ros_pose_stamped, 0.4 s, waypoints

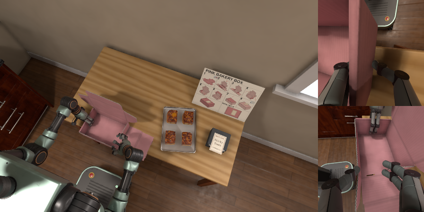R 388 -125 919, 20 66 -72, 98 -14 14, 51, tips 0 -34 146, 12 34 147, -12 33 147. L 448 123 825, -10 -29 -95, -2 96 -29, 3, tips 0 9 142, 12 -11 145, -12 -11 145. Base. Camera 213 -458 2208, 35 14 -93, 38 -93 1
right_pose: {position: {x: 0.3877, y: -0.1250, z: 0.9186}, orientation: {x: -0.684, y: -0.629, z: -0.320, w: 0.188}}
right_gripper: {position: 0.0506}
right_thumb: {thumb_x: 0.0000, thumb_y: -0.0341, thumb_z: 0.1456}
right_index: {index_x: 0.0115, index_y: 0.0345, index_z: 0.1466}
right_middle: {middle_x: -0.0115, middle_y: 0.0329, middle_z: 0.1469}
left_pose: {position: {x: 0.4479, y: 0.1231, z: 0.8248}, orientation: {x: 0.002, y: -0.988, z: 0.146, w: 0.049}}
left_gripper: {position: 0.0032}
left_thumb: {thumb_x: 0.0000, thumb_y: 0.0090, thumb_z: 0.1420}
left_index: {index_x: 0.0115, index_y: -0.0111, index_z: 0.1446}
left_middle: {middle_x: -0.0115, middle_y: -0.0113, middle_z: 0.1450}
base: {forward: 0.0000, left: 0.0000, turn_left: 0.000}

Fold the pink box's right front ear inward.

right_pose: {position: {x: 0.2930, y: -0.1705, z: 0.9139}, orientation: {x: -0.665, y: -0.654, z: -0.280, w: 0.227}}
right_gripper: {position: 0.0505}
right_thumb: {thumb_x: 0.0000, thumb_y: -0.0343, thumb_z: 0.1456}
right_index: {index_x: 0.0115, index_y: 0.0334, index_z: 0.1466}
right_middle: {middle_x: -0.0115, middle_y: 0.0331, middle_z: 0.1469}
left_pose: {position: {x: 0.4453, y: 0.1231, z: 0.8172}, orientation: {x: 0.002, y: -0.988, z: 0.144, w: 0.052}}
left_gripper: {position: 0.0000}
left_thumb: {thumb_x: 0.0000, thumb_y: -0.0115, thumb_z: 0.1309}
left_index: {index_x: 0.0115, index_y: 0.0067, index_z: 0.1366}
left_middle: {middle_x: -0.0115, middle_y: 0.0069, middle_z: 0.1369}
base: {forward: 0.0000, left: 0.0001, turn_left: 0.000}
